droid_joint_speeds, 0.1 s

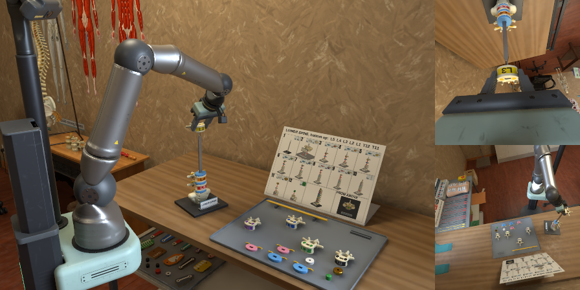R joints 31 16 45 104 30 62 -96, 485 189 330, -4 61 -79, -100 -7 0, 44. Torso joints 477. Base. Camera -198 -1058 754, 49 81 -33, 85 -52 -1

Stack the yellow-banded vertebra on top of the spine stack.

[-0.07, 0.22, -0.03, 0.30, -0.02, -0.45, -0.21, 0.67, 0.000, 0.000, 0.000, 0.00]
